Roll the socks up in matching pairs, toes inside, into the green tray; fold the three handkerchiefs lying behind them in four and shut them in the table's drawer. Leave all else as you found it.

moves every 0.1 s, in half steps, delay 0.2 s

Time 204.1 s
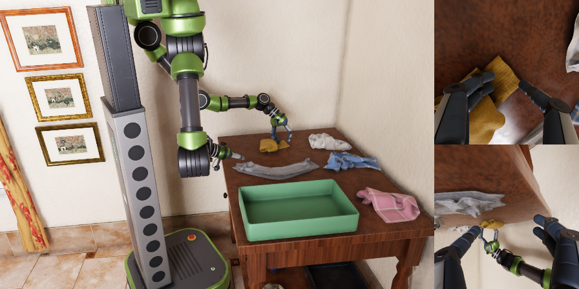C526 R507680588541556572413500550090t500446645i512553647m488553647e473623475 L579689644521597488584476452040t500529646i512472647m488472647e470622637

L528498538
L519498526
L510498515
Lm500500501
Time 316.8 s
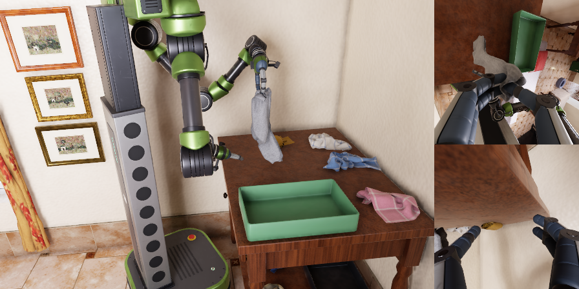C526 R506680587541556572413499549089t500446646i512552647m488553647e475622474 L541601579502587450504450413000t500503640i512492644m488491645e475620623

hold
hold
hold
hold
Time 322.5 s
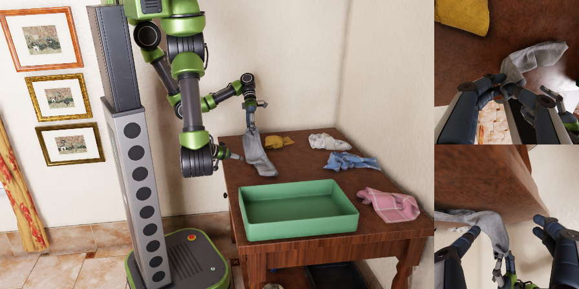C526 R505680587541556572413500549089t500446646i512552647m488553647e475622474 L534662621501598479503479402000t500503640i512492644m488491645e451632631

L497556560522500501500
L496556562522500501500
L496558564524500501500
L496558564526500499500
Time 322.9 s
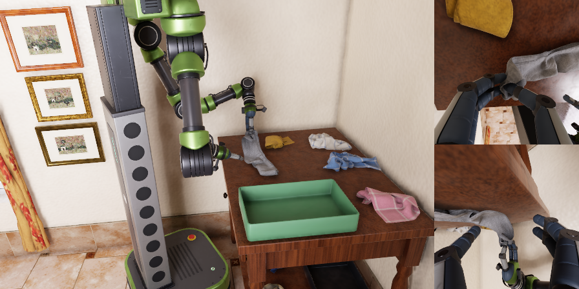C526 R505680587541556572413500549089t500446646i512552647m488553647e475622474 L533671631500599489503488401000t500503640i512492644m488491645e451632632

L496556564526500499500
L496554562526500499500
L495548558526500501500
L495544554526500501500
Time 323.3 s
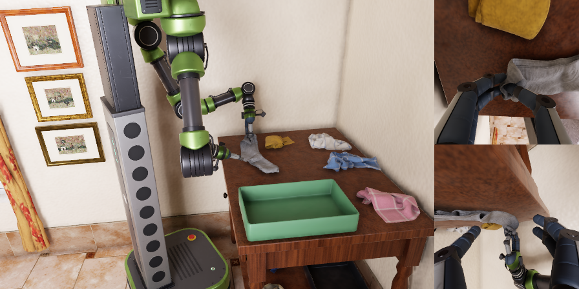C526 R505680587541556572413500549089t500446646i512552647m488553647e475622474 L533680641500600502503502400000t500503640i512492644m488491645e450632633

L496536546526502501500
L497528538524500499500
L499520528520500498500
L498514520516500500500
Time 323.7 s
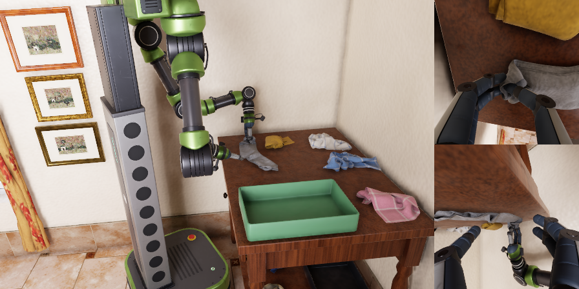C526 R505680587541556572413500549089t500446646i512552647m488553647e475622474 L533687650500599515503515401000t500503640i512492644m488491645e450632633

hold
L497504506506500501500
hold
hold
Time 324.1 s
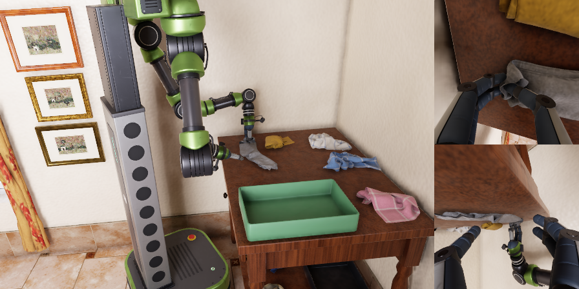C526 R505680587541556572413500549089t500446646i512552647m488553647e475622474 L533689653500597523503523403000t500503640i512492644m488491645e450632632

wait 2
L498498504498502500500i500518491
L499498506494502499500t500490495i500512495m500513494
L499496510490502499500t500506502i500498500m500499499
L499494512488500499500t500514505i500492502m500493502
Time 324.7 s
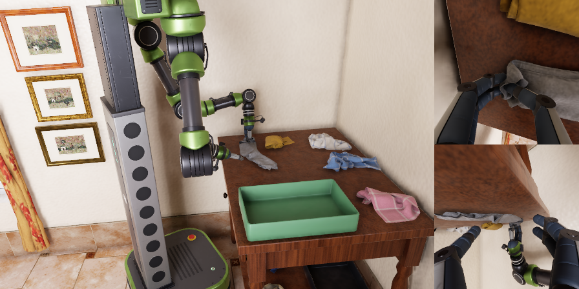C526 R505680587541556572413500549089t500446646i512552647m488553647e475622474 L533689653500597524503524403000t500503640i512492644m488491645e450632632

L499490512488500501500t500521505i500486502m500486502
L497486510488500501500t500516505i500491502m500491502
L497478506486500500500t500513502i500489501m500489501
L496472502488500501500t500504500i500496500m500496500
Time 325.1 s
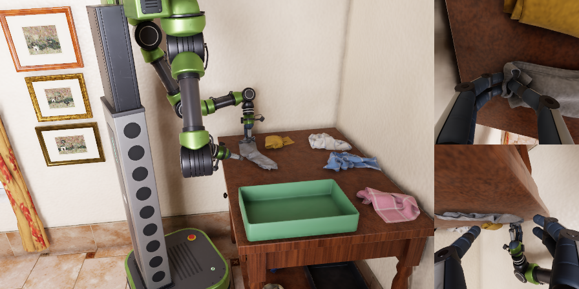C526 R505680587541556572413500549089t500446646i512552647m488553647e475622474 L533689655500598518502518402012t500515644i512485646m488485646e451632634

L499464492490498499500t500506500i500492500m500492500
L499460478492496499500i500495500
L499454460492492499500t500503500m500496500
L501454444492490499500
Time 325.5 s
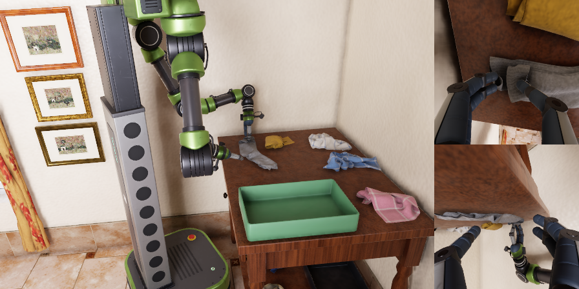C526 R505680587541556572413500549089t500446646i512552647m488553647e475622474 L533685655500599512502512401033t500526646i512476647m488476647e452631635

L505462428492486499500
L508474418494486499500
L513486409496484500500
L518490405496484500500
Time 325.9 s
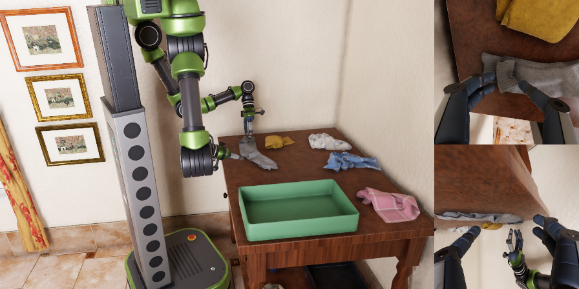C526 R505680587541556572413500549089t500446646i512552647m488553647e475622474 L533678648500600508507508401040t500529646i512472647m488472647e450632634

L520494400496484500500
L523494398496484500500
L523496396496484498500
L525496394496484498500
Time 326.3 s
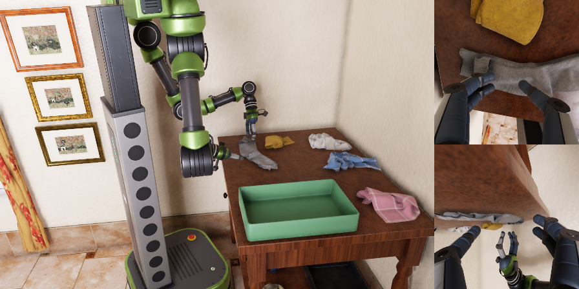C526 R505680587541556572413500549089t500446646i512552647m488553647e475622474 L536677633499600506516506401040t500529646i512472647m488472647e450632630

L525496394496484498500
L525498396496484500500
L525498398496484500500
L526500398494484499500
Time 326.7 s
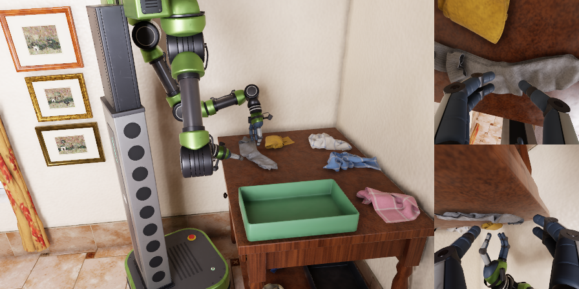C526 R505680587541556572413500549089t500446646i512552647m488553647e475622474 L540676617499600505524505403040t500529646i512472647m488472647e451632626

L526506400496484498500
L526514402496484498500
L528520407496484498500
L527524413496484498500
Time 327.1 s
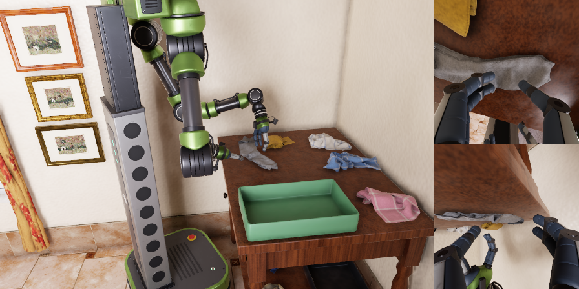C526 R505680587541556572413500549089t500446646i512552647m488553647e475622474 L544676601499600502532503405040t500529646i512472647m488472647e454631622

L523524426496486498500
L517520442498490498500
L511512461
hold
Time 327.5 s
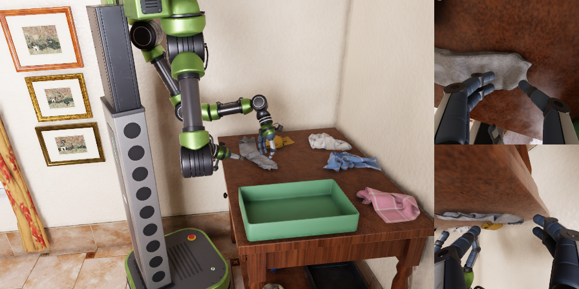C526 R505680587541556572413499549089t500446646i512552647m488553647e475622474 L549680587499600501540501409040t500529646i512472647m488472647e457630617

hold
hold
hold
L497502512t500501500i500499500m500499500
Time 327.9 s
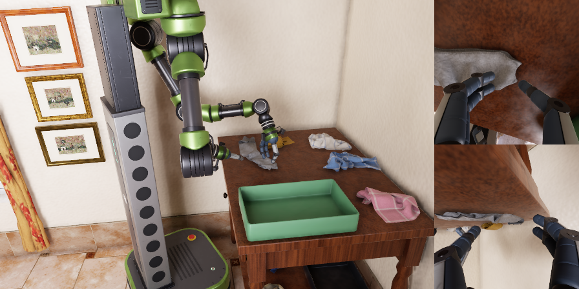C526 R505680587541556572413499549089t500446646i512552647m488553647e475622474 L550682582500600501543501410040t500529646i512472647m488472647e458629616

L495506524
L496512534498498500500
L495518538
L494524534
L493528527
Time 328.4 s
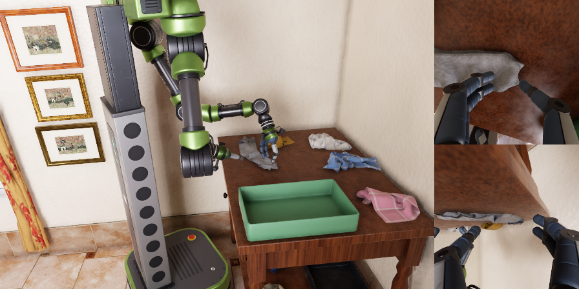C526 R505680587541556572413499549089t500446646i512552647m488553647e475622474 L550683585500600501543500410041t500530646i512471647m488472647e458629616

L494530519
L497530512
L497522506
L498512504
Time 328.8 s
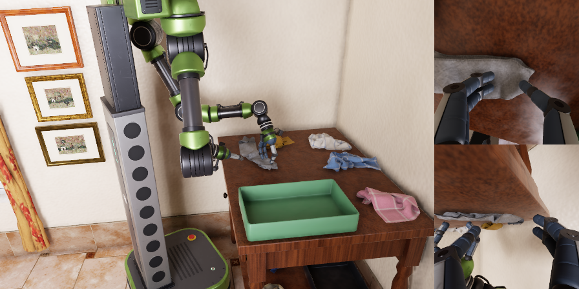C526 R505680587541556572413500549089t500446646i512552647m488553647e475622474 L549687589500600500543500410041t500530646i512471647m488471647e456630618

hold
hold
hold
L498500500
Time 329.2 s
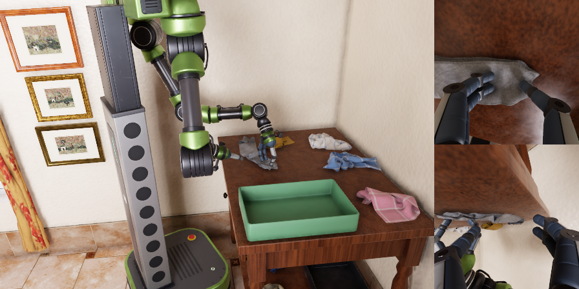C526 R505680587541556572413499549089t500446646i512552647m488553647e475622474 L549690590500600500543500410041t500530646i512471647m488471647e456630618

L498502500
L498504500
L498506502
L498506502
L498508502
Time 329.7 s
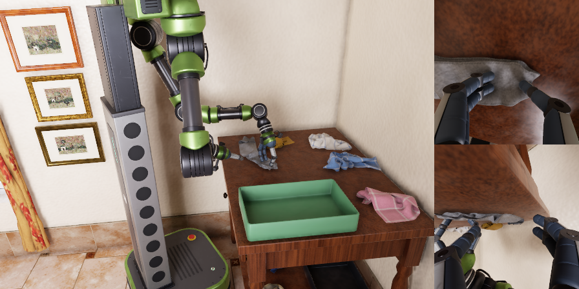C526 R505680587541556572413499549089t500446646i512552647m488553647e475622474 L549690590500600500543500410041t500530646i512471647m488471647e456630618

hold
hold
hold
hold
